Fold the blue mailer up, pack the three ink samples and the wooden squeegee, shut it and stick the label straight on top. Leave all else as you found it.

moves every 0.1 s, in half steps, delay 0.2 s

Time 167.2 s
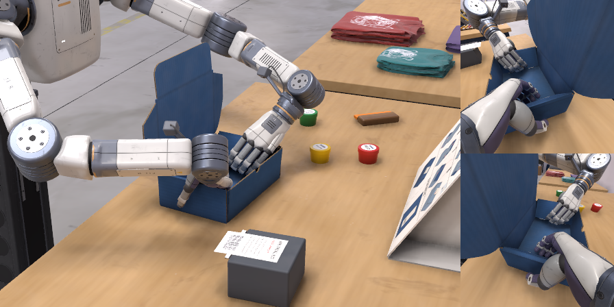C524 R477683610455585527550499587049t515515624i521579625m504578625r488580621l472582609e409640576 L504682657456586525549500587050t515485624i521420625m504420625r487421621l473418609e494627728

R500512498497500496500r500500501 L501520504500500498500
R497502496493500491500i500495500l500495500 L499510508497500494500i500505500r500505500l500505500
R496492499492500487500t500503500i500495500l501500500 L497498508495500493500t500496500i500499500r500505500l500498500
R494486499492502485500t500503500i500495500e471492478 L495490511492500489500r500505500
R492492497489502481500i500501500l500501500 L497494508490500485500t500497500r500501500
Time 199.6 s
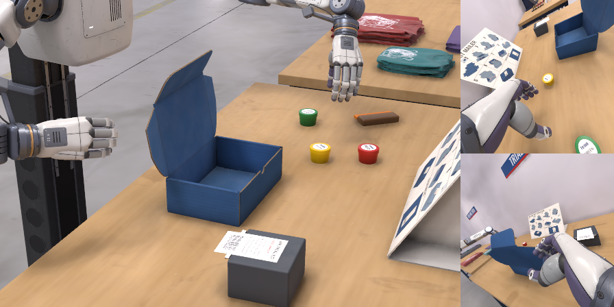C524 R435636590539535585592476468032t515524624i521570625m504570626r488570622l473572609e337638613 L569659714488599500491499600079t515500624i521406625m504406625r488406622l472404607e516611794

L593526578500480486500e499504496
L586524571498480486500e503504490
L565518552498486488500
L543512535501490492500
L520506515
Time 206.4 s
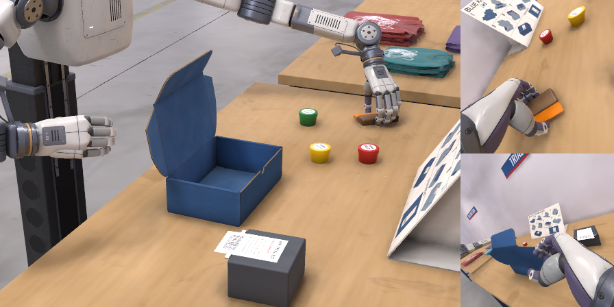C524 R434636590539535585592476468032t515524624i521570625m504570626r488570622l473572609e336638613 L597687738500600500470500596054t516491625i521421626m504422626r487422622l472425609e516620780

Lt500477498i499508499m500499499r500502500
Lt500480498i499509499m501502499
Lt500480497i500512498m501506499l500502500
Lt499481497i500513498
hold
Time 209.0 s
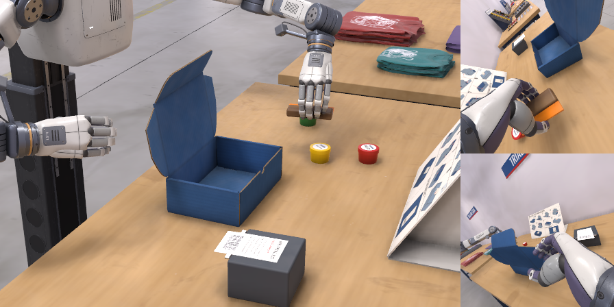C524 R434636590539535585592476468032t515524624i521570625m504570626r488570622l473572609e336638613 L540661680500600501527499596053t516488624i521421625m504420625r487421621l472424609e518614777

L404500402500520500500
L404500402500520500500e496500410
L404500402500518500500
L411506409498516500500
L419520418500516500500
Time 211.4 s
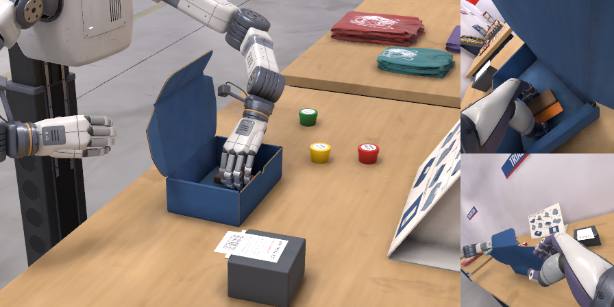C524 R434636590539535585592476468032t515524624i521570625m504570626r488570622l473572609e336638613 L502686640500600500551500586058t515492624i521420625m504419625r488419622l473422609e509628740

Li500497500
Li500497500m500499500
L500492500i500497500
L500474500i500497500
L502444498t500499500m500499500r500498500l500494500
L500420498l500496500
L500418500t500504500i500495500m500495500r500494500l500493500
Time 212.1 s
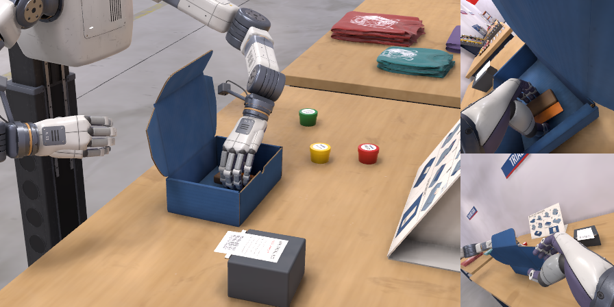C524 R434636590539535585592476468032t515524624i521570625m504570626r488570622l473572609e336638613 L502681640500600500551500586063t515493624i521415625m504416625r488416622l472417609e510626740

L500438502t500504500i500496500m500495500e514464502
L513450508t500503500
L529450518500498500500l500498499
L555454537500496500500
L580468554500494500500
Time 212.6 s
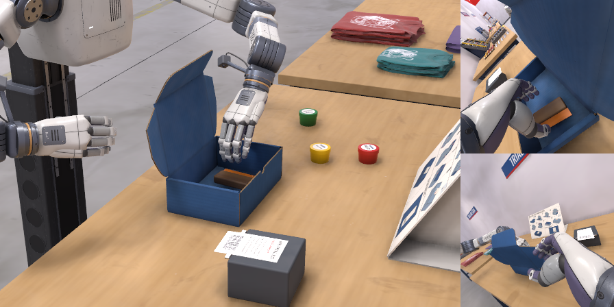C524 R434636590539535585592476468032t515524624i521570625m504570626r488570622l473572609e336638613 L503666641501600500551500586070t515496624i521411625m504411625r488410622l472410609e514617743

L596482566500492500500
L604490569500490502500
L604498571502492502500e511490551
L606508571502492500500e508492545
L602514569500492500500e505496540
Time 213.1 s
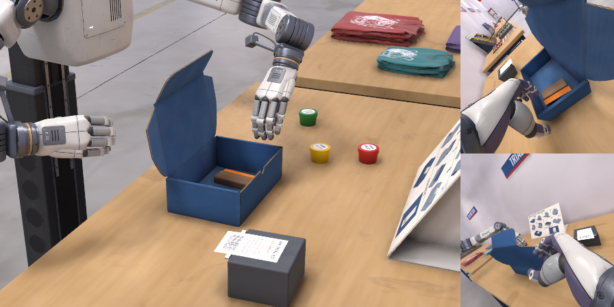C524 R434635590539535585592476468032t515524624i521570625m504570626r488570622l473572609e336638613 L525660656500600500545500589070t515496624i521411625m504411625r488410622l473412609e518615755

L597522566500492500500
L580522554500494500500
L558518539
L531508520500498498500
L513504508502498498500
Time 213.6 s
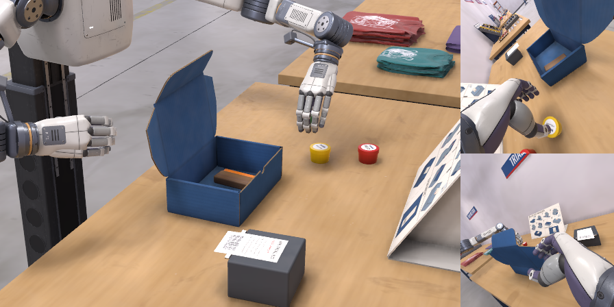C524 R434635590539535585592476468032t515524624i521570625m504570626r488570622l473572609e336638613 L549664672500600500539500592070t515496624i521411625m504411625r488410622l473412609e518615762

hold
hold
L500498498500500500500
hold
R500500502 L500500500 B500499500
R499500504500502500500 B500498501
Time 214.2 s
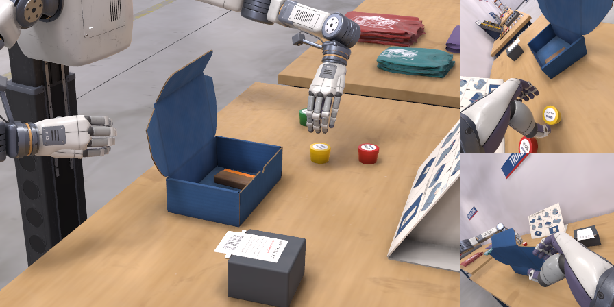C524 R434636590539535585592476468032t515524624i521570625m504570626r488570622l473572609e336638613 L551664673500600500538500592070t515496624i521411625m504411625r488410622l473412609e519615762

R497500506 L500500502 B501496503
R497500508 L501500504500502500500 B501494504
R497500510500502500500 L503500504 B501492504
R496500513 L503500504500502500500 B501491505
R496500517500502500500 L505500505500502500500 B501490506
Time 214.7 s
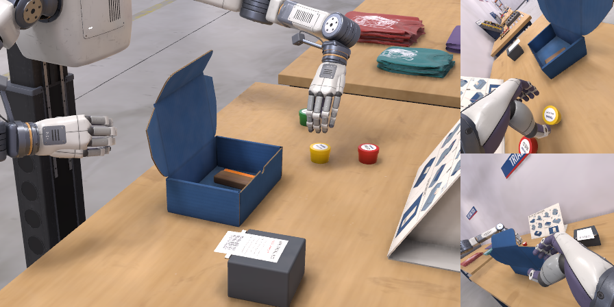C524 R434635590539536585592476468032t515524624i521570625m504570626r488570622l473572609e335639612 L551665673500600500538500592070t515496624i521411625m504411625r488410622l473412609e517615761

R496500519500502498500 L505500507500504500500 B502489507
R497500521500504500500 L505500507 B502487507
R497500523500504500500 L507500507500504500500 B501486508
R493500523500504500500 L505498507500504500500 B502485509
R493500523 L505498509500504500500 B502485509
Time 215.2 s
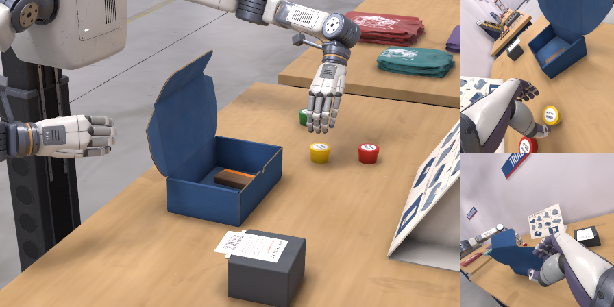C524 R434635590539536585592476468032t515524624i521570625m504570626r488570622l473572609e332640609 L551665673500600500538500592070t515496624i521411625m504411625r488410622l473412609e514615759

R497502525500504500500 L509502509500504500500 B501484509
R497500527500504500500 L509502509500504500500 B501484509
R495500527502504500500 L507500509500504500500 B502483510
R495500525500504500500 L507498507500504500500 B502483510
R497500525500504500500e480500519 L509500507500504500500 B501484510
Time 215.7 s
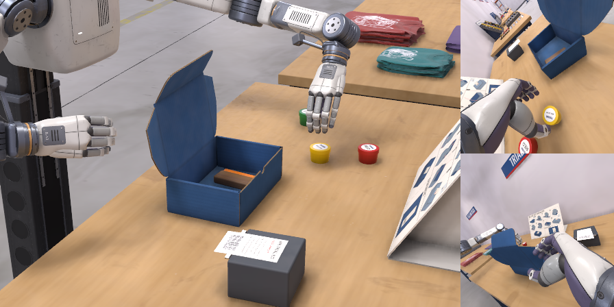C524 R434635590539535585592476468032t515524624i521570625m504570626r488570622l473572609e329643604 L551664673500600500538500592070t515496624i521411625m504411625r488410622l473412609e509615754

R495500527500504500500 L509500509500504500500 B501484509
R495498525500504500500 L507500509500504500500 B501484509
R497500523500504500500 L509500509500504500500 B500485509
R499500520 L507500505 B500486508
R499500520500502500500 L507500507500502500500 B501487507
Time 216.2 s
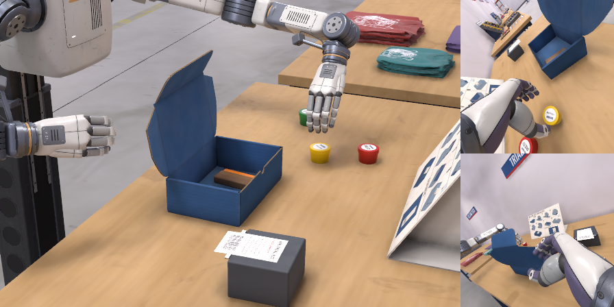C524 R434635590539535585592476468032t515524624i521570625m504570626r488570622l473572609e325643599 L551664673500600500539500592070t515496624i521411625m504411625r488410622l473412609e504614750

R498500518500504500500 L507500507500504500500 B501488507
R500502516 L507502505 B500490507
R498500516500502500500 L507500505 B500491506
R498498512500502500500 L505500505500502500500 B500492504
R499500508 L504500503 B500493503
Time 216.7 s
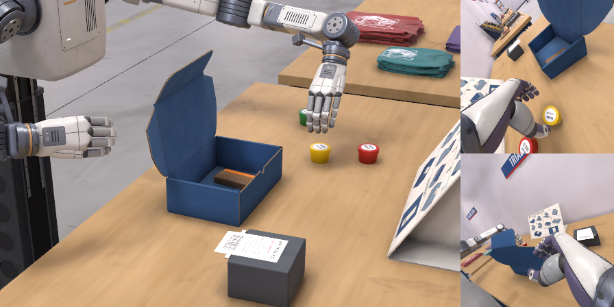C524 R434636590539535585592476468032t515524624i521570625m504570626r488570622l473572609e324644595 L551664673500600500538500592070t515496624i521411625m504411625r488410622l473412609e501614746

R501500506 B500495503
R501500506 L502500500
hold
hold
R500500500
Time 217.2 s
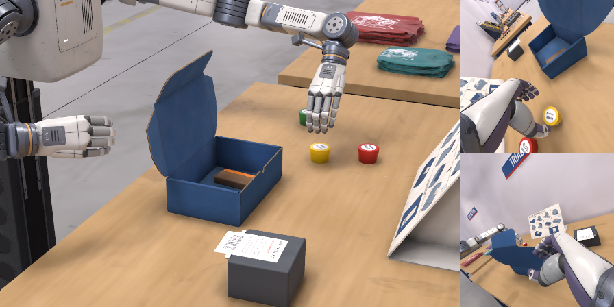C524 R434635591539535585592476468032t515524624i521570625m504570626r488570622l473572609e323644594 L551664673500600500538500592070t515496624i521411625m504411625r488410622l473412609e500614744

hold
hold
hold
hold
L502512502500498500500
L502526502500496500500
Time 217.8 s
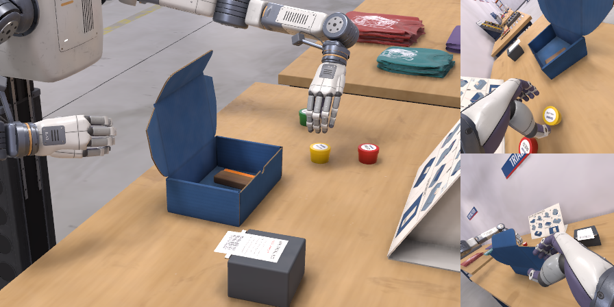C524 R434635591539535585592476468032t515524624i521570625m504570626r488570622l473572609e323644594 L551665673500600500538500592070t515496624i521411625m504411625r488410622l473412609e500614744

L502546502500496500500
L504558501500496500500
L504562501
L500558500
L500540498
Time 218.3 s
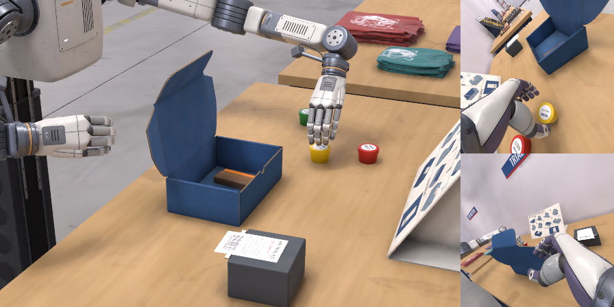C524 R434635590539535585592476468032t515524624i521570625m504570626r488570622l473572609e323644594 L551676674500600500535500594070t515496624i521411625m504411625r488410622l473412609e498619742

L500526500
L500510502
hold
L500500500
Lt500494500i500506500m500506500r500505500l499502500
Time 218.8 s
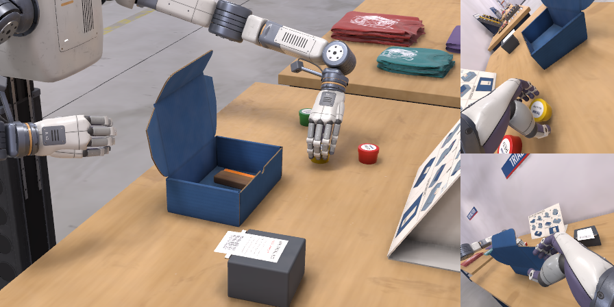C524 R434635590539535585592476468032t515524624i521570625m504570626r488570622l473572609e323644594 L551682674500600500535500594070t515496624i521411625m504411625r488410622l473412609e498621740

Lt500487500i500512500m500512500r500511500l499509500
Li500512500m500512500r500511500
Lt500489500i500512500m500512500r500512500
Lt500490500i500505500m500505500r500505500l500507499
Lt500501500i499500500m500499500r500506500l500505500
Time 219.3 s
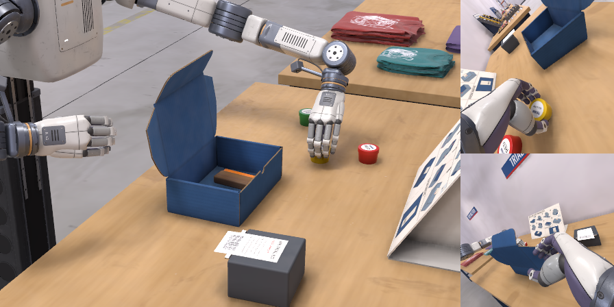C524 R434635590539535585592476468032t515524624i521570625m504570626r488570622l473572609e323644594 L551682674500600500535500594046t515485624i521424625m504423625r488423622l472421610e498621740

Lt500494499i500503499m500501499
Lt501487498i500507499m500504499l500501500
Lt501482497i500510499m500506499
hold
Lt501481497i499512498m500508499r500503500l500503500
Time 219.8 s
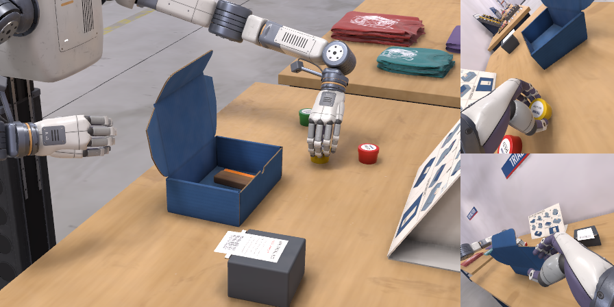C524 R434635590539535585592476468032t515524624i521570625m504570626r488570622l473572609e323644594 L551682674500600500535500594044t515483624i521425625m504423625r488429622l473427609e498621740

hold
hold
Lt501481496m501508498
L500496500
L500484500
L498464498
